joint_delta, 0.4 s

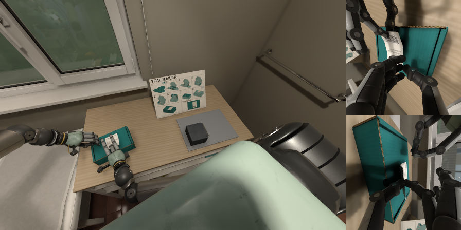R joints 9 -4 -69 78 57 -25 11, 538 123 100, 92 13 -37, 37 0 93, 0, tips 0 -6 144, 23 77 145, 0 6 146, -23 77 145. L joints 82 38 -115 67 -38 36 39, 613 196 118, -1 -59 -80, 0 80 -59, 0, tips 0 7 145, 23 -4 146, 0 -7 147, -23 -2 146. Torso joints 838. Base. Head -30 52. Camera 120 -35 777, 53 -31 -79, -50 -87 0

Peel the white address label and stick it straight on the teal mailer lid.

R498499502501499496500500t500512494i500500500m500477487r500500500 L480443496502532450551500t500498499i500500500m500504498r500500500 T499 B500500500
